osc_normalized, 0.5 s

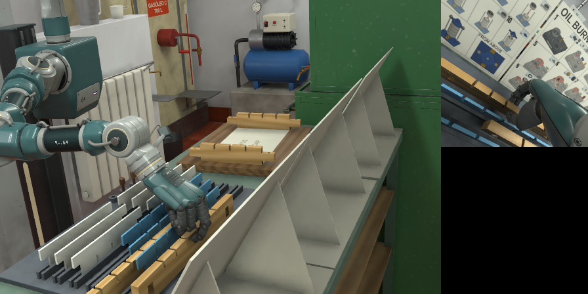R 602 -511 62, 0 1 -100, 98 -18 0, 19, tips 15 30 124, 24 64 125, 7 64 125, -10 40 66, -21 39 60. Base. Camera 939 -1341 551, -28 90 -34, 96 27 -7

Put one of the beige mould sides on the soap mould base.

[0.000, 0.000, 0.000, 0.000, 0.000, 0.000, 0.82, 0.000, 0.032, 0.000, 0.001, -0.045, 0.001, 0.000, -0.039, 0.000, 0.000, 0.000, 0.000, 0.000, 0.000, 0.000, 0.000, 0.000, 0.000]
